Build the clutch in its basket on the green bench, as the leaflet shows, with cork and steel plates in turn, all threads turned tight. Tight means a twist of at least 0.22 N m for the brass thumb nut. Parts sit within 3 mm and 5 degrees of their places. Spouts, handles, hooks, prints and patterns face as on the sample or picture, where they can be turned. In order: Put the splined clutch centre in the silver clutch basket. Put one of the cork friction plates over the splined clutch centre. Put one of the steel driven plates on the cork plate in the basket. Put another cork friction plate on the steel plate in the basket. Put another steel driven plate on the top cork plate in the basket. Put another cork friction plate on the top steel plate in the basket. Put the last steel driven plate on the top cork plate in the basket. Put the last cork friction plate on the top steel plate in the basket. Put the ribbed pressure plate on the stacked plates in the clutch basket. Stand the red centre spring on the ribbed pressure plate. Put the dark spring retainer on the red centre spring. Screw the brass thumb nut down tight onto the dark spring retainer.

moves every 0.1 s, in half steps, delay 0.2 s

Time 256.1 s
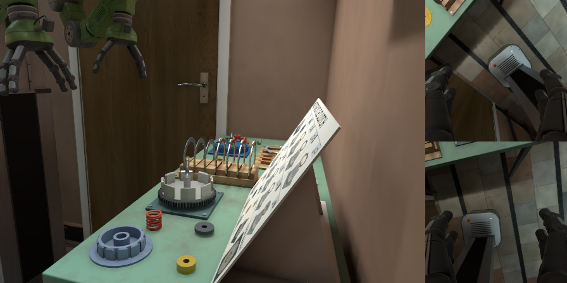C513 R398512433519598491455500411126t518426647i518574647m482574647r482426647e323482468 L425503503495599485411489456126t518574647i518426647m482426647r482574647e372469558

hold
R500500500500502500500 L500500500500502500500
R502500499502504499500 L503500501502506499500
R503500498503510498500e503500501 L506502501502514496500e508512494
R508500497503516498500 L508504502502520496500
R509502496505522497500 L511504502504528495500
R511502495507526495500 L514506503504532492500
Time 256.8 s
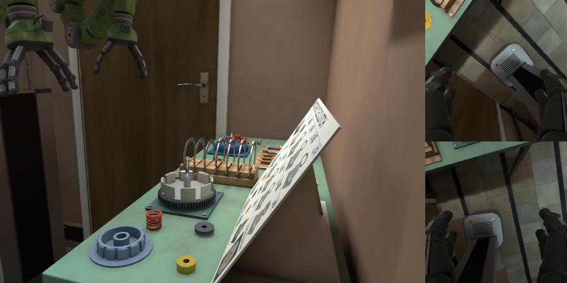C513 R399512432520598491450502413126t518426647i518574647m482574647r482426647e323482468 L425503503496599487408491462126t518574647i518426647m482426647r482574647e373470557

R513502494508528494500 L514508503504536492500
R512502496508530494500 L514506500504536492500
R512502496508530494500 L516506501506536491500
R511502495507528495500 L514506503506536491500
R511502495507528495500 L514506503504536492500
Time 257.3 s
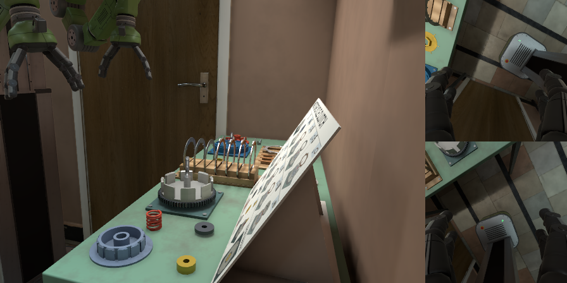C513 R402513431522597492430510429126t518426647i518574647m482574647r482426647e326485467 L430505504499600492400499493126t518574647i518426647m482426647r482574647e376473555

R511502495508528494500 L514506503504536492500
R513502494508528494500 L514508503506536491500
R511502495507528495500 L514506503506536491500
R512502496507528495500 L514506503504536492500e502502499
R512502496507528495500e505504497 L514506503504536492500e500502500
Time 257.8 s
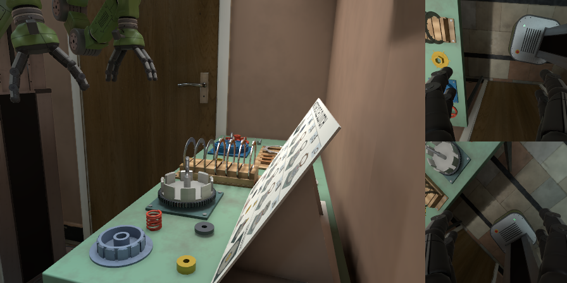C513 R406514429525597493415518451126t518426647i518574647m482574647r482426647e330487466 L434507504505600496404506527126t518574647i518426647m482426647r482574647e378476553

R511502495508530494500e502496499 L514506503506536491500e502506499
R511502495508530494500e500494500 L512506504506536491500e500508500
R511502495507528495500 L512506504504536492500e498506501
R512502496507528495500e505502497 L514508503504536492500e498508501
R512502496508528494500e502498499 L514508503504536492500e500510500
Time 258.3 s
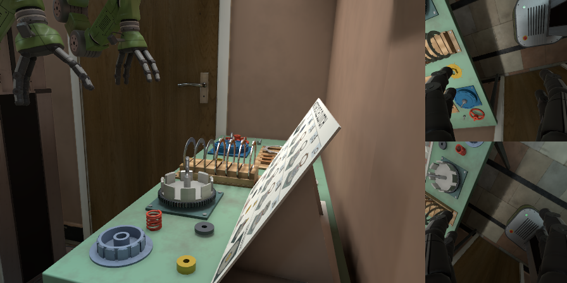C513 R410514428527596493405525481126t518426647i518574647m482574647r482426647e332488465 L438509505512599498421511561126t518574647i518426647m482426647r482574647e378478553

R511502495508528494500e500494500 L514506503504536492500e498510501
R511502495507528495500 L514506503506536491500
R512502496505528494500 L514506503506536491500
R511502495505528494500 L514506503504536492500
R511502495508528494500 L513506505504536492500
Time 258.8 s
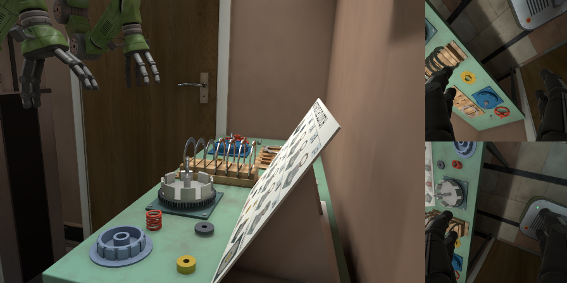C513 R413515426530595492405530508126t518426647i518574647m482574647r482426647e333488464 L443511506519598498447512584126t518574647i518426647m482426647r482574647e378482553

R511502495508530494500 L513506505506536491500
R511502495507530495500 L514506503506538491500
R512500496507528495500 L514506503504536492500
R512502496508528494500 L514506503504536492500
R511502495508528494500 L513508505506536491500
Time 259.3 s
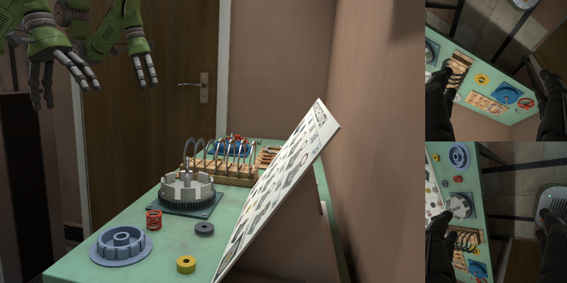C513 R416516425531594490412533533126t518426647i518574647m482574647r482426647e335490463 L447512506525597495477511597126t518574647i518426647m482426647r482574647e378486553

R511502495507528495500 L513508505506536491500
R512502496507528495500 L514506503504536492500
R512502496508528494500 L514506503504536492500
R509502496508528494500 L514506503506536491500
R509500496507528495500 L513506505506536491500
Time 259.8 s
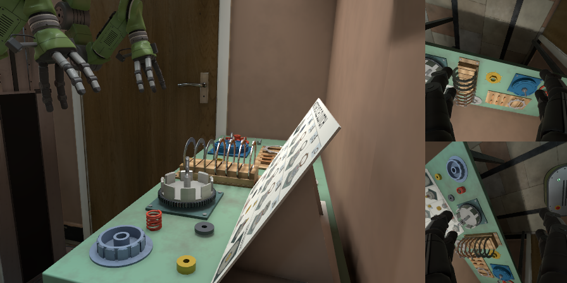C513 R420517424533594488426533558126t518426647i518574647m482574647r482426647e338492462 L451514507529595490512507599126t518574647i518426647m482426647r482574647e378491553

R511500495507528495500 L513506505504536492500
R511502495507528495500 L512506504504536492500
R511502498507528495500 L512504504504534492500
R511502498507524495500 L512506504505530494500
R508500497504516495500 L508504502504522495500
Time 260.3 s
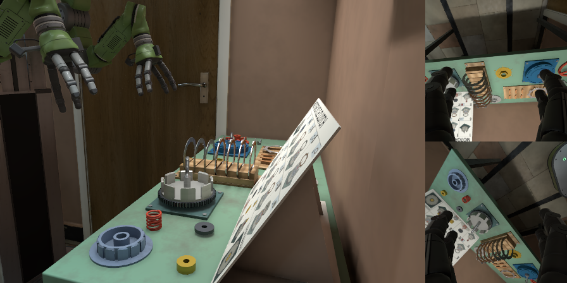C513 R423517422533593486446531578126t518426647i518574647m482574647r482426647e340493460 L455516508532593484544500590126t518574647i518426647m482426647r482574647e377494553

R502500499503510498500 L504502502502514496500
R500498500502506499500 L501500502501508497500
hold
hold
hold
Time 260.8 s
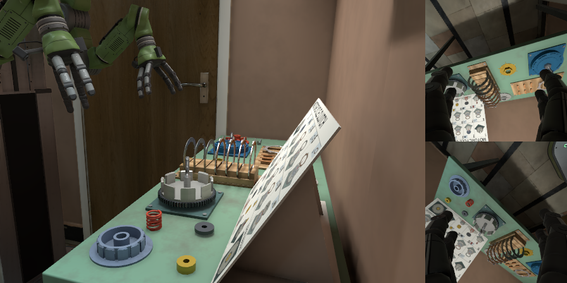C513 R425518421534593485456530585126t518426647i518574647m482574647r482426647e341494460 L457517508533593481558496581126t518574647i518426647m482426647r482574647e377495552

R498500501
hold
L497498502
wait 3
B503499500
B511496500
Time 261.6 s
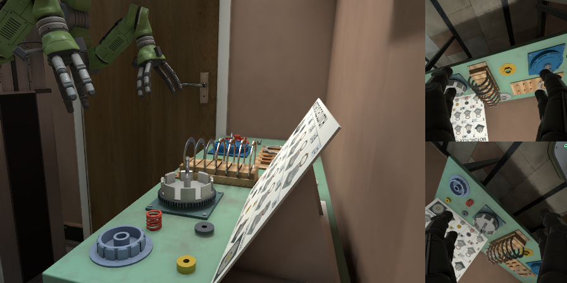C513 R425518421534593485456530585126t518426647i518574647m482574647r482426647e341494460 L457517508533593482558496582126t518574647i518426647m482426647r482574647e377495552

B521493500
L504502495 B531489499
B540486499
B547484500
B552482500
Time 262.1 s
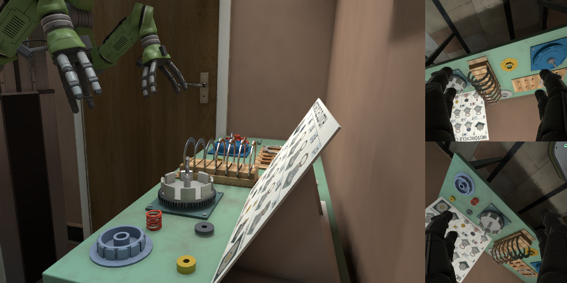C513 R434517413534593484457530585126t518426647i518574647m482574647r482426647e351494451 L466517500533592481558496581126t518574647i518426647m482426647r482574647e387495543

B555481499
B555481499
B554482499
B550483499
B545484499
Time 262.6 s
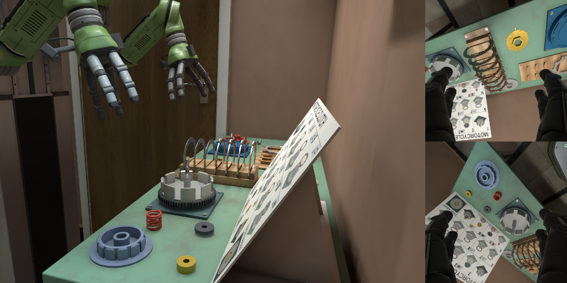C513 R456518393534593485456530585126t518426647i518574647m482574647r482426647e370494434 L488517480533593482558496581126t518574647i518426647m482426647r482574647e405495527

B538486500
B529490500
B519494500
B509497500
hold
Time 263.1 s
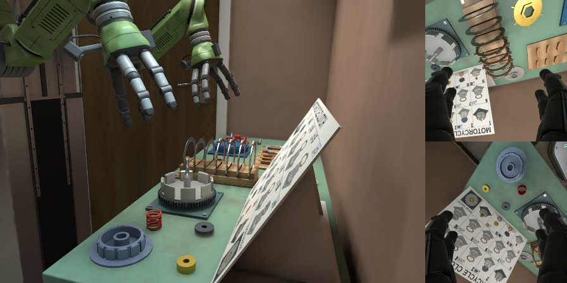C513 R472518378534593485457530585126t518426647i518574647m482574647r482426647e387494418 L505517464532593482558496581126t518574647i518426647m482426647r482574647e423495511

hold
hold
hold
hold
hold
